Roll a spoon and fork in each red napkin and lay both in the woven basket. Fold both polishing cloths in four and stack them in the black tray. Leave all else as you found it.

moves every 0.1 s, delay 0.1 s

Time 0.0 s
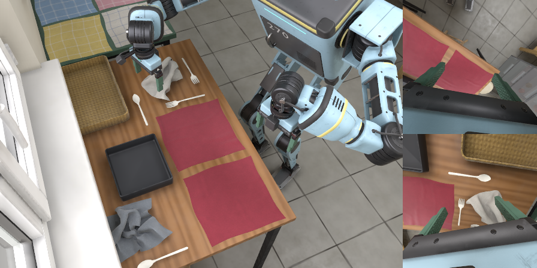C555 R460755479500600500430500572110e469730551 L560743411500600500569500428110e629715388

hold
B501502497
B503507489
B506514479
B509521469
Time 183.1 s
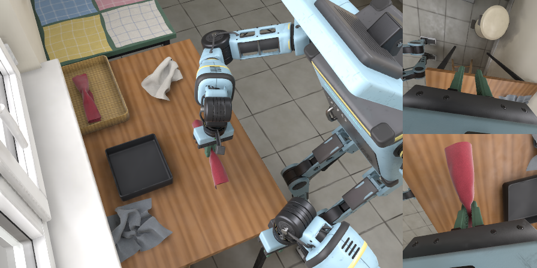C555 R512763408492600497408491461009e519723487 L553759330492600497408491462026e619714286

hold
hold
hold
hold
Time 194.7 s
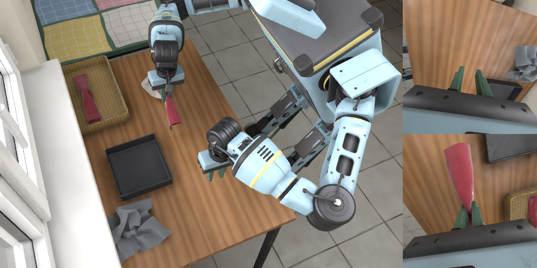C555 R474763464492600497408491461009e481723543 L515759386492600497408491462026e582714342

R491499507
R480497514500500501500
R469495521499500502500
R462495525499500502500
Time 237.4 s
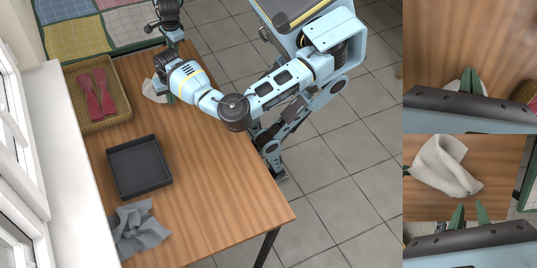C555 R479767524500600500445500584023e475726601 L478784478500600500408500461002e532728422

R515507483500511500500e496501482 L516498472e518499474
R511505487500508500500 L513499478e515499480
R506503493 L507500489
R502501498500501500500 L502500497
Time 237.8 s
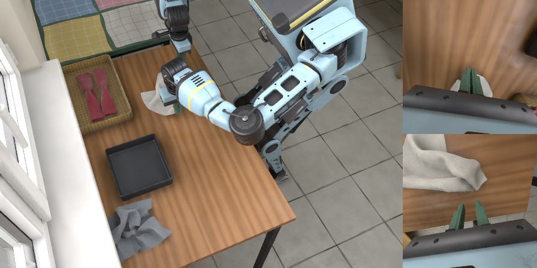C555 R486770516500600500460500592024e474728592 L484783466500600500408500461002e539727411

L500500500
hold
hold
R496500499500496500500
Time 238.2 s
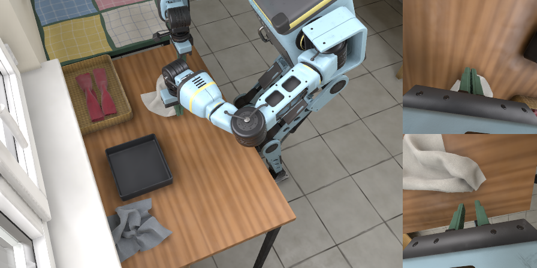C555 R486770516500600500461500592024e474729592 L485783465500600500408500461002e540727410

R491499498500491500500
R486498496500486500500
R484498495499483500500
R482499494499481500500
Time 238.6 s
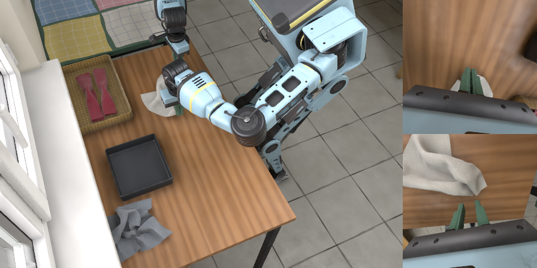C555 R482770514500600500448500585024e473727591 L485783465500600500408500461002e540727410

R482499494500481500500
R482499494500481500500
R483499494500481500500
R483499493500481500500
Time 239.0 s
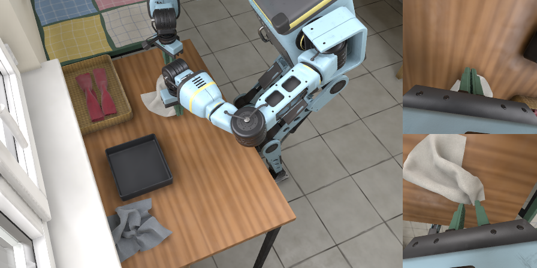C555 R474769512500600500426500567024e472725590 L485783465500600500408500461002e540727410

R483499493500481501500
R482500493499481501500
R482500493499481500500e497491494
R483500493500481500500e497491492
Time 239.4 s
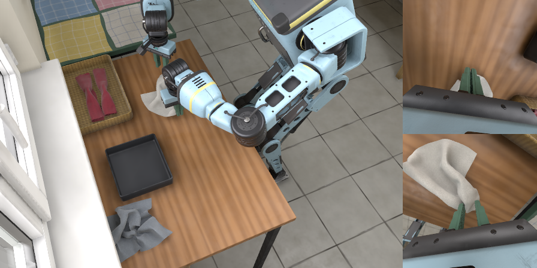C555 R467769509500600500410500543024e471724587 L485783465500600500408500461002e540727410

R484500493500481501500
R484501493500482500500
R484502492500481500500
R485505489499481500500
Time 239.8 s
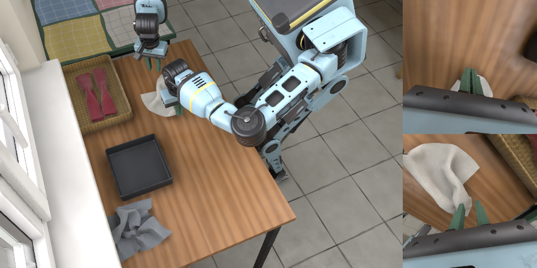C555 R460769506500600500401500517024e471721584 L485783465500600500408500461002e540727410

R487507487499481501500
R488510485500481501500
R488512483500481500500
R488514482499482500500
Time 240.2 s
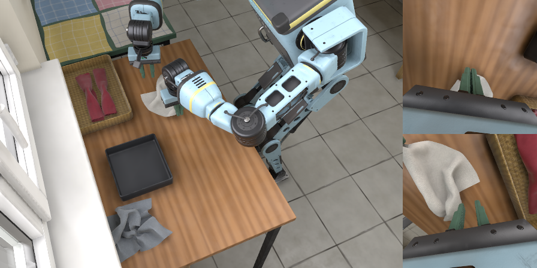C555 R454773500500600500401500488024e470721577 L485783465500600500408500461002e540727410

R489514482499482501500
R492512485500485501500
R494509489500489500500
R497505494500494500500
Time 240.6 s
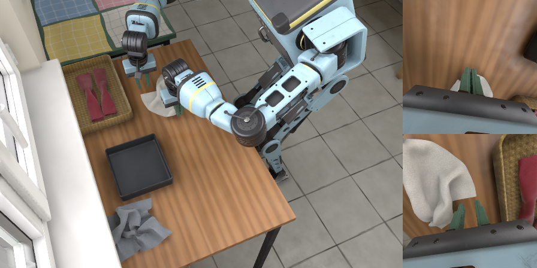C555 R450778493500600500406500465024e471722569 L485783465500600500408500461002e540727410

hold
hold
hold
R498511495
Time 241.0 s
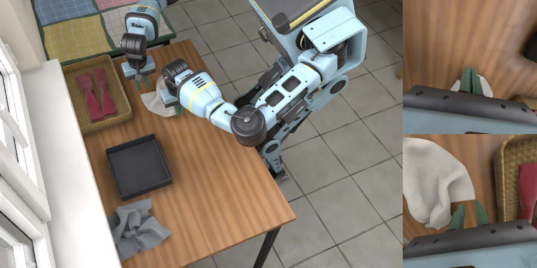C555 R450779492500600500408500461024e472723567 L485783465500600500408500461002e540727410

R497522492
R498524493
R499517497
R500510500 L500500500
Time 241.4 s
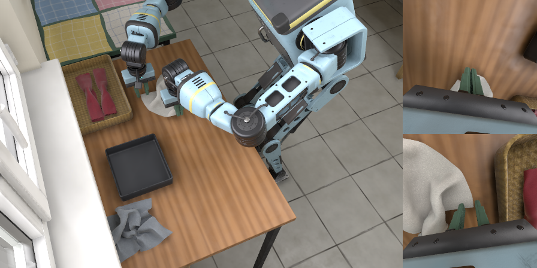C555 R449787489500600500408500462024e473726564 L485783465500600500408500461002e540727410

R501505500
R500502499
hold
hold
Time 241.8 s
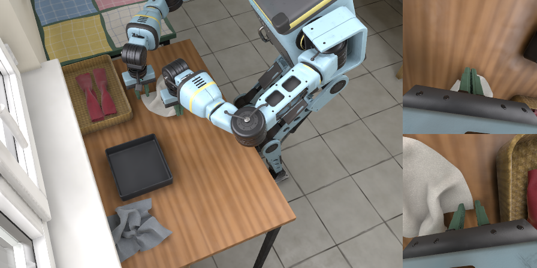C555 R449788489500600500408500462024e474727563 L485783465500600500408500461002e540727410

R500501500499500500491
hold
R499502500
hold
